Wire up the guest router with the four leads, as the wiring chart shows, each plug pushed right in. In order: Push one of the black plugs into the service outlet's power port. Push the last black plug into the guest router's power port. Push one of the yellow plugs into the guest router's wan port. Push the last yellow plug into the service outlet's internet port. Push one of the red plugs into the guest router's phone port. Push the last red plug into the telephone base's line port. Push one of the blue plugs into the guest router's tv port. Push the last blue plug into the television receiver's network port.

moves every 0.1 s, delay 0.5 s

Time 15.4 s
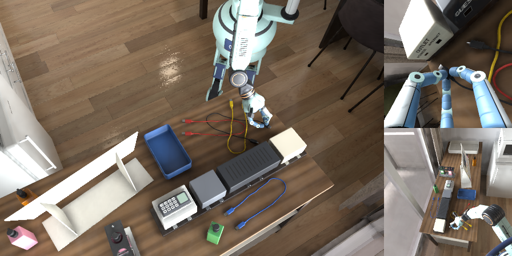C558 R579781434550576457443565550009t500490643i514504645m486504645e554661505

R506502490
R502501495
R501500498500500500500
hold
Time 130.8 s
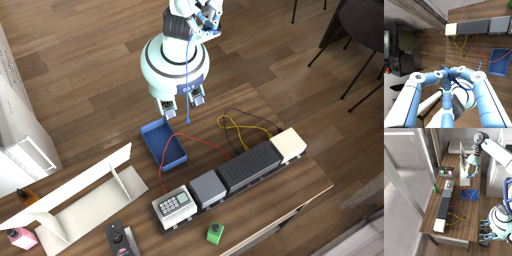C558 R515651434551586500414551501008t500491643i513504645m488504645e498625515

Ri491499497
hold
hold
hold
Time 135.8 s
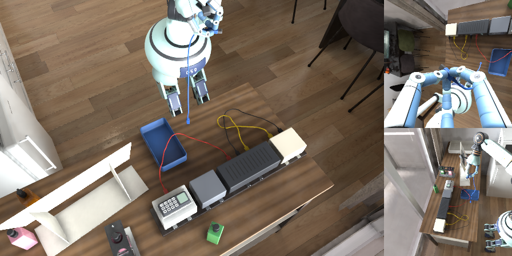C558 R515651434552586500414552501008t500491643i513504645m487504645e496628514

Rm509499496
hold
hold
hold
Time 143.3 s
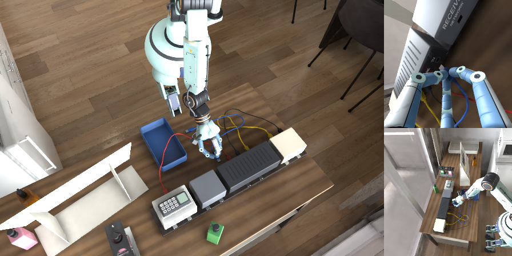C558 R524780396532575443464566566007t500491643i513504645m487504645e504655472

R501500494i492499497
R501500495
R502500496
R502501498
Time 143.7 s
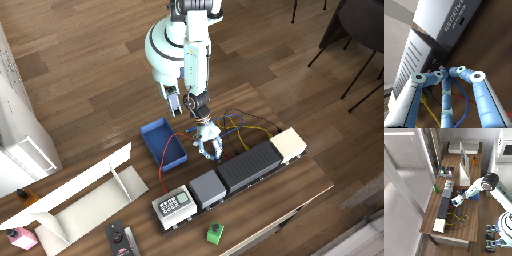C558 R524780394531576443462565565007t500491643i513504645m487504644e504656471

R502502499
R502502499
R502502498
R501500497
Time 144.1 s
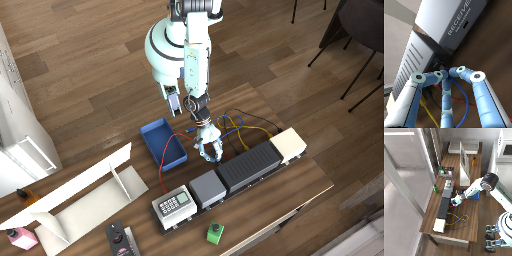C558 R525780392532576443460565565008t500491643i513504645m487504644e504657470

R501499496
R502499496
R502499496
Ri492498496
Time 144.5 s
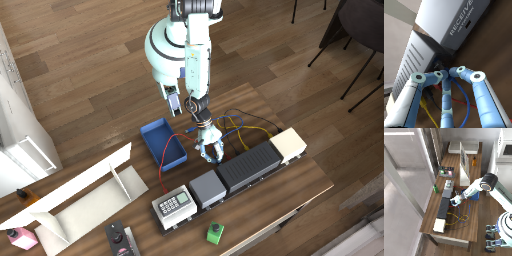C558 R526781391532576443460565564008t500492643i513504645m487504644e505658470

R500500500
hold
hold
hold
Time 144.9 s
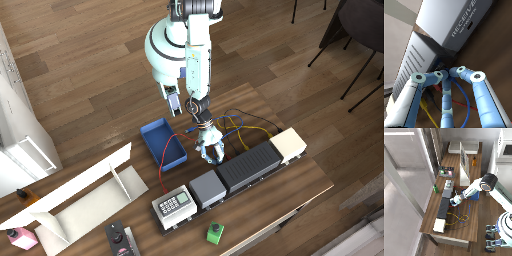C558 R526781390532576443460565565007t500492643i513505645m487504644e505658469

hold
hold
hold
Rt500504498i486495493m514495493
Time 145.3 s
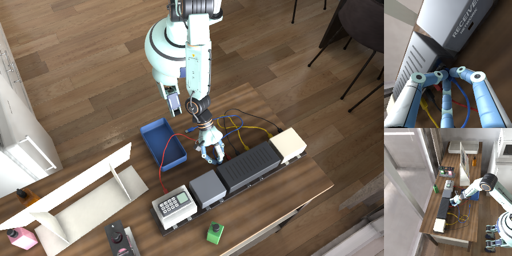C558 R526780390532576443460565565008t500492643i512505645m487504644e505658470

Rt500508495i481492489m519492489
R500501499t500508495i481492488m520492488
R501501498t500506496
R502502497t500505497
R502502496
R502502496i481493488
R502502496t500504498
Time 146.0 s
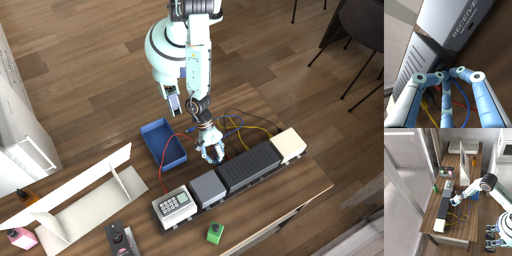C558 R526780390532576443460565564004t500495641i512503644m488503644e505658469

R503502496
R503502495
R503502494
R504502494
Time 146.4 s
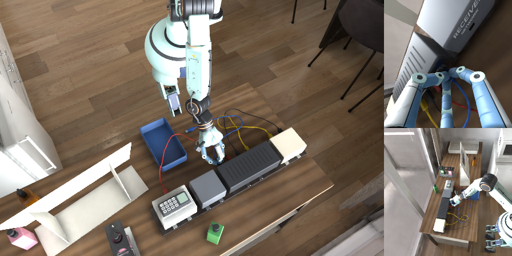C558 R527781389532576443460565564004t500495641i512504644m488504644e505659469

R504502493
R504502493
hold
R503502495t500502500i480492488m521492488
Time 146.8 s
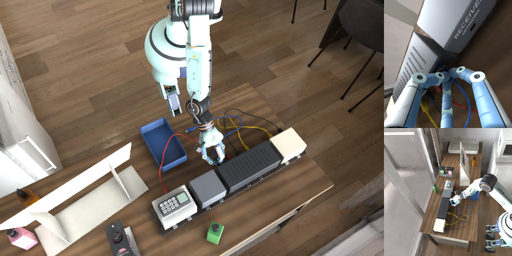C558 R527781389532576443460565564004t500496640i512504644m488504644e505659469

hold
hold
R501501498t500501499i489496494m511495494
R499500502t500500499i500499500m500499500
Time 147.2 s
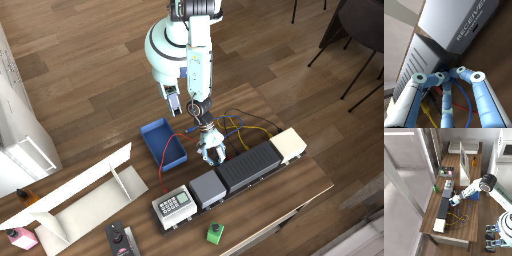C558 R527781388532576443460565565004t500496640i512504644m488504644e506659469

R497499505t500498500i502501500m498501500
R495496508t500499500i500501500m500501500
R493488512t500497501i501502500m499502500
R493481514501501500500t500496501i503502500m498503500
R491481518506509499500t500482504i511507501m490507501
R489485522511518498500t500481504i511508501m490508501
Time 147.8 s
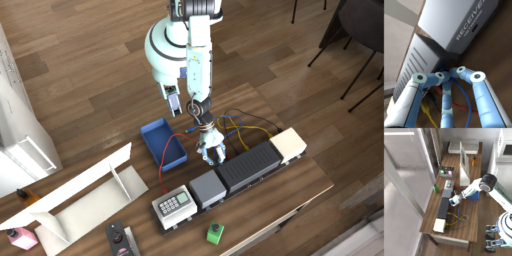C558 R527781388532576443460565564005t500496640i513504645m487504645e505659469

R488490523513523498500t500484504i508507502
R488495523513526499500t500491502i504504501m496504501
R488498524512529500500m498502501
R489499525511530501500i501501500
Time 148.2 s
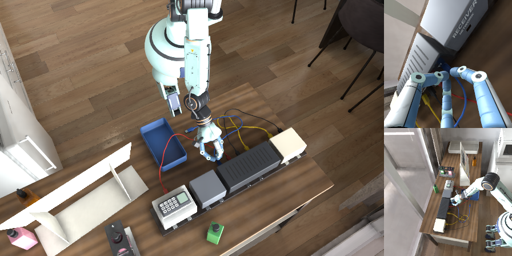C558 R524775394531576443462565566012t500492641i515506645m484507645e504651476

R490501524508528502500
R490502522506526503500t500499500
R490502521503527504500
R489502523501529505500
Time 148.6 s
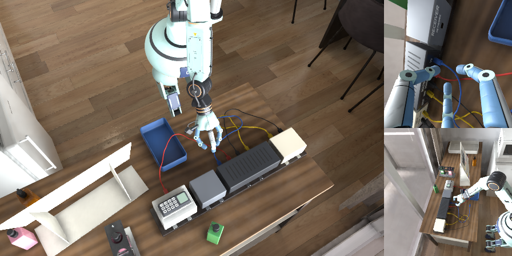C558 R519771403517584449487553584039t500473646i525514646m476513646e505646482

R489504525499529506500
R488506526498529508500
R488509525495529509500
R488512524492528511500
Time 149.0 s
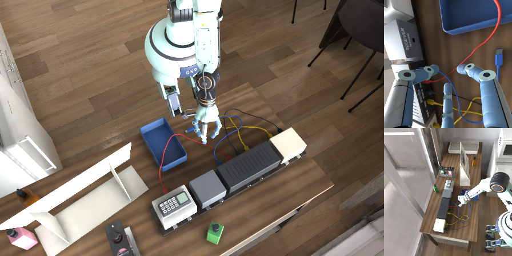C558 R513771414492590458528542586043t500470646i525515646m475514647e509642488

R489515521491524511500
R490519515493517509500
R492520508496510506500
R494519502
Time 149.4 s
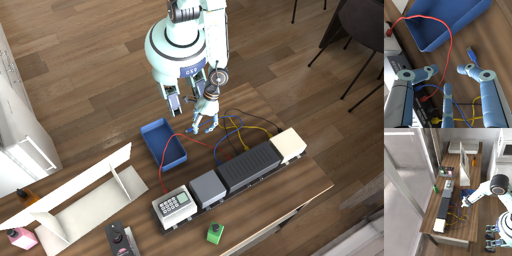C558 R508772424470588464555547569043t500470646i526515646m475514647e513642489

R496515500
R498507500
R500502500
hold
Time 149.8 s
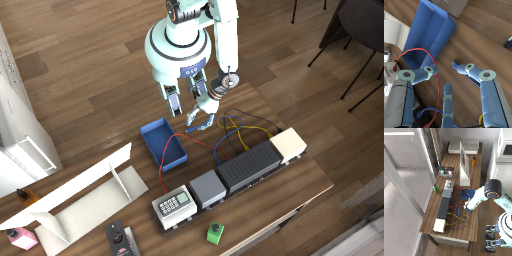C558 R502780434445578469567563539043t500470646i525515646m475514647e523652482

hold
hold
R500501500499500500500i499499499m502499499
R500504499499499500500t500504499i494497498m506497498
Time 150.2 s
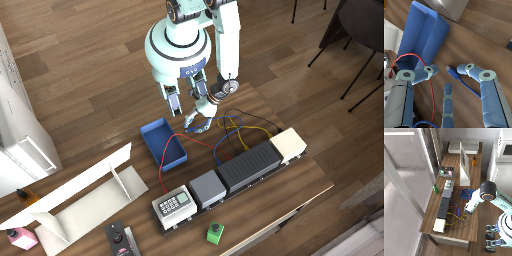C558 R500784434443577469567564537043t500470646i525515646m475514647e524655479

R501505499t500504500i496498500m504498500
R501505499500499500500i498499501
R500506500t500503501i498499501m502499501
R500506500t500503501
R500505500t500501499m502499499
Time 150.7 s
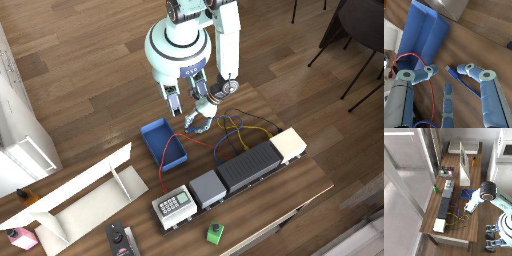C558 R500785434444576469567565537042t500470646i525514646m475514646e524655478

R500503500t500505498i493496497m507496497
R500502500t500502499i498499499m502499499
R500502500t500505499i495497498m505497498
R500502500t500506498i494496497m507496497
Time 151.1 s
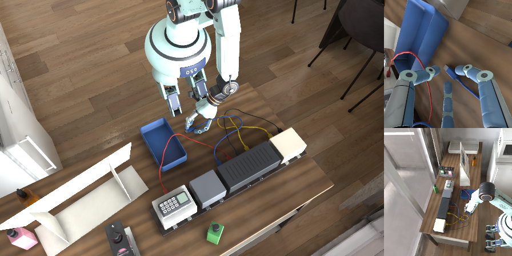C558 R501787433444576468566565538034t500474646i522513646m479512646e525657477

R500502500t500506498i493496497
R500502500t500496502i505503503m494503503
R500502500i507505504m492505504
R500503500i507506504m492506504
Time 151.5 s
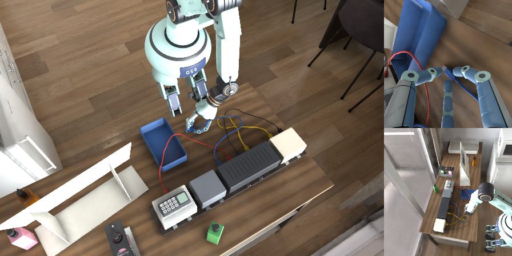C558 R501789433444576468566565538024t500479645i517510645m484510645e526658476

R500500500i504503502m496503502
Rm496504502
Ri504504501
Ri504504501m497504501
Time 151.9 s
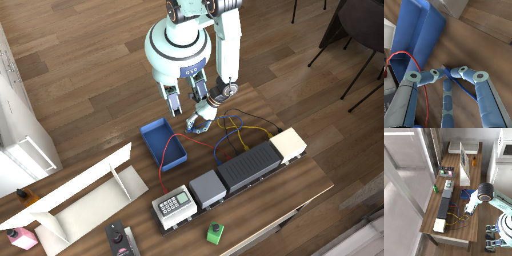C558 R501790433444576468566565538016t500483644i514507644m486507644e526659476

hold
Ri504504502
Rt500501500i503503502m498503502
Rt500505500i498499501m503500501
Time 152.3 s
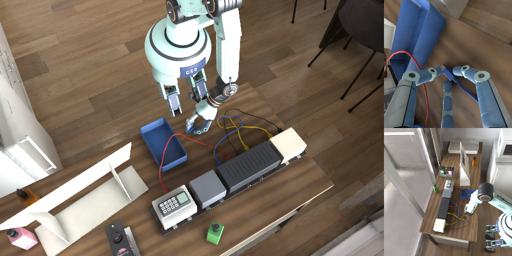C558 R501790433444576468566565538027t500478646i519510646m481510646e526659476

Ri497499501m503499501
R499502500t500505500i496498500m504498500
Rt500501499i498500499m502500499
Rt500504498i494498497m506497497
Rt500507497i490495496m510495496
hold
Rt500505498i492496496m509496496
R500501500i492498496
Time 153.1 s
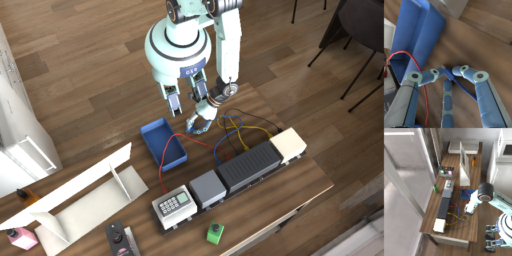C558 R501790433444576468566565538019t500483646i516508646m484508646e526659476

hold
hold
hold
hold
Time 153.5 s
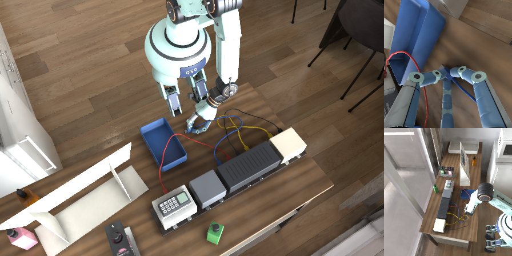C558 R500790433444576468566565538010t500489644i513505645m487505645e526659476

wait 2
R501489500
R501476499500499499500
R501467496501495496500
R501463491503490494500
R501466484505481491500
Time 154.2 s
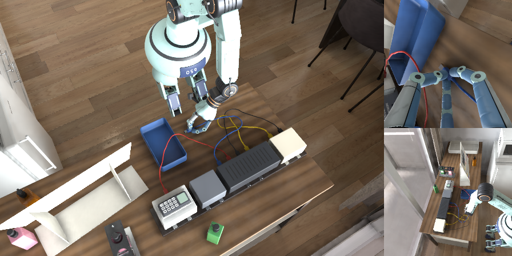C558 R500790433444576468566565538008t500491643i513505645m488504645e526659475

R501472479508473489500
R500481472507471491500
R499489467504471494500
R498495469502473496500
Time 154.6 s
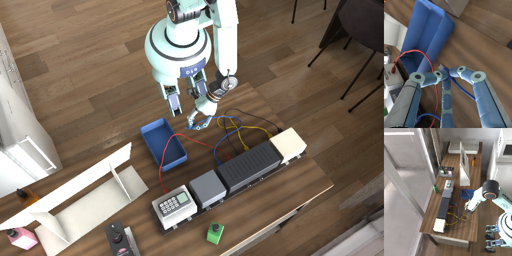C558 R501777431451580465566560545008t500491643i513505645m488504645e519647485

R498496472500473496500
R498498474498472496500
R498498471495470496500
R498502470494470497500
